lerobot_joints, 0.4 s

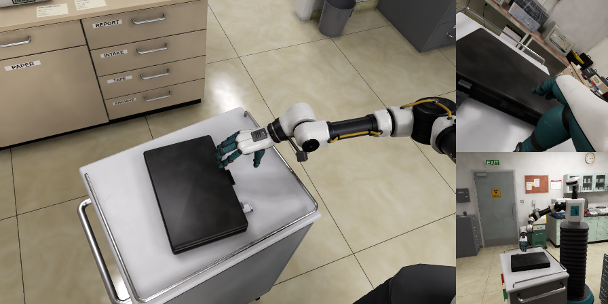R joints -15 68 102 73 -25 -10, 459 -467 986, 29 7 -95, 92 26 30, 96, tips 15 -13 123, 20 102 125, 4 107 125, -13 107 122, -28 104 102. Torso joints 457. Camera 525 122 1887, -3 -57 -82, -100 -6 8
{"j1.pos": -15.4, "j2.pos": 67.7, "j3.pos": 101.6, "j4.pos": 73.2, "j5.pos": -25.0, "j6.pos": -10.4, "grip.pos": 100, "thumb_x.pos": 15.0, "thumb_y.pos": -12.5, "thumb_z.pos": 122.9, "index_x.pos": 20.5, "index_y.pos": 102.0, "index_z.pos": 125.4, "middle_x.pos": 4.2, "middle_y.pos": 106.6, "middle_z.pos": 124.9, "ring_x.pos": -12.7, "ring_y.pos": 106.9, "ring_z.pos": 121.8, "little_x.pos": -28.2, "little_y.pos": 104.4, "little_z.pos": 102.2, "t1.pos": 457.1}

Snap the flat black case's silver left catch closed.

{"j1.pos": -18.3, "j2.pos": 59.7, "j3.pos": 114.0, "j4.pos": 47.6, "j5.pos": -33.5, "j6.pos": 10.1, "grip.pos": 100, "thumb_x.pos": 14.8, "thumb_y.pos": -12.5, "thumb_z.pos": 123.3, "index_x.pos": 20.6, "index_y.pos": 106.2, "index_z.pos": 123.5, "middle_x.pos": 4.2, "middle_y.pos": 106.4, "middle_z.pos": 124.9, "ring_x.pos": -12.6, "ring_y.pos": 106.8, "ring_z.pos": 121.9, "little_x.pos": -28.2, "little_y.pos": 104.3, "little_z.pos": 102.2, "t1.pos": 457.1}
